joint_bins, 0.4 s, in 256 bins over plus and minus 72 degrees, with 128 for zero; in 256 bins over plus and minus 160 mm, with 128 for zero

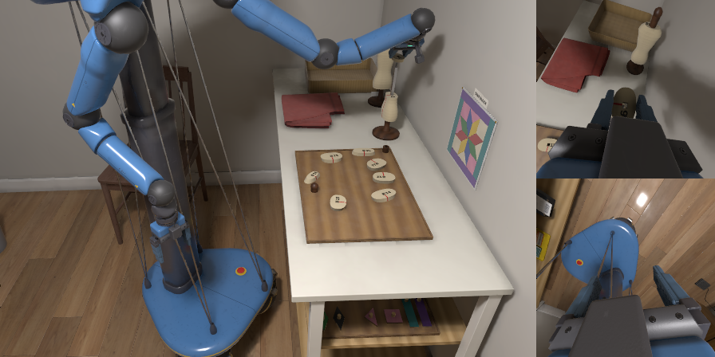R joints 2 -48 108 0 -60 14, 92 -216 732, 0 0 -100, -27 -96 0, 94. L joints 32 49 65 -48 -107 74, 502 669 1139, -39 59 -71, 83 56 0, 41. Torso joints 753. Base. Camera 835 -899 1683, -40 71 -58, 88 48 -3

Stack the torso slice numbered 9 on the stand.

128 128 128 128 128 128 255 128 126 128 128 129 129 106 128 128 128 128
